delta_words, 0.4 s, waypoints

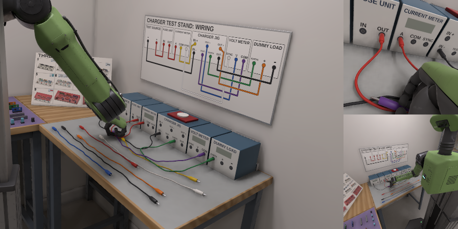R -198 539 1258, -11 97 21, 95 4 30, 0, tips 18 37 105, 20 53 107, 6 43 70, -10 41 61. Base. Camera 536, 3 31 95, 99 -11 0

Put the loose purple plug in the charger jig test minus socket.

R right 27 up 30 near 32 tipaway 3 cw 4 tipright 3 open 1t500503499i500497499m500500496r500501496 B500500500
